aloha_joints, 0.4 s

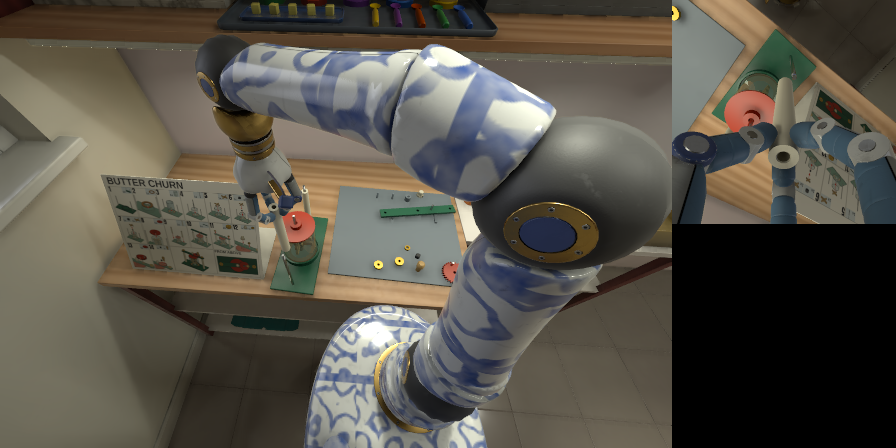R joints 10 10 68 95 -10 81 -38, 313 298 350, 1 1 -100, -12 99 1, 13, tips 0 -14 145, 12 6 145, -14 8 145. Torso joints 523. Base. Camera 13 156 737, 58 4 -81, 7 -100 0
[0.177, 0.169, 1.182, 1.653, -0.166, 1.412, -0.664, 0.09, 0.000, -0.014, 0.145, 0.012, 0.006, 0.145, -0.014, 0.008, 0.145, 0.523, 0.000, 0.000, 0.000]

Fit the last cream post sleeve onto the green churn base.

[0.147, 0.164, 1.186, 1.679, -0.176, 1.392, -0.624, 0.00, 0.000, 0.004, 0.135, -0.011, -0.006, 0.129, 0.010, -0.006, 0.129, 0.523, 0.000, 0.000, 0.000]
